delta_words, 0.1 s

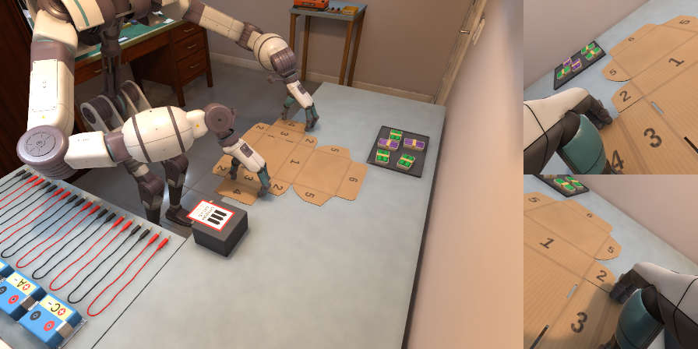R -54 714 775, -13 99 7, 87 15 -48, 90, tips 22 3 153, 30 114 155, 6 114 154. L 138 714 1153, -14 99 7, -86 -15 48, 90, tips 21 -3 153, 30 -114 155, 6 -114 154. Base. Camera 1582, -1 66 75, 100 1 0

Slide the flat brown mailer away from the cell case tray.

R right 2 up 22 away 3 tipaway 1 ccw 2 tipleft 1 close 12t500508500i500494500m500492500 L right 5 up 18 near 2 ccw 1 tipleft 1 close 13t500491500i500506499m500509500
